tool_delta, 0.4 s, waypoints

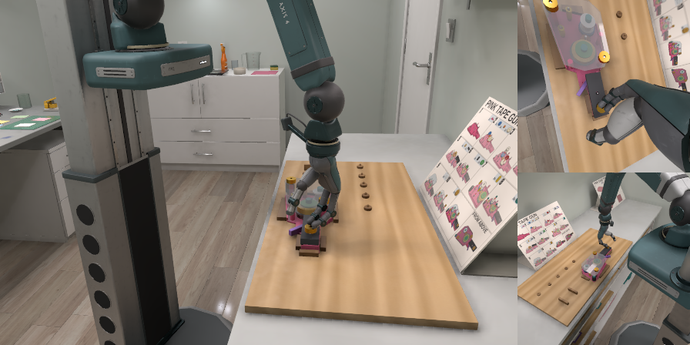R 79 396 782, -54 80 -27, 71 60 36, 50, tips 15 13 125, 23 77 126, 6 79 125. Base. Camera 493, -1 36 93, 100 3 0

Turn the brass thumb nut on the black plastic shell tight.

R517509499500568591507t500500500i501510499m501505501 B500500500
